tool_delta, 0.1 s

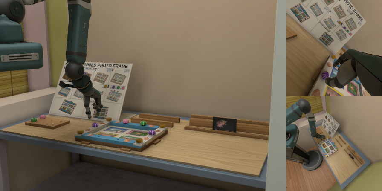R -223 362 1439, 3 100 -1, 52 -1 85, 25, tips 15 19 124, 15 74 125, 7 44 74. Base. Camera 1259, 0 19 98, 100 1 0

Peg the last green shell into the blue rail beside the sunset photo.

R575494500500501480499t500500500i500500500m500500499 B500500500
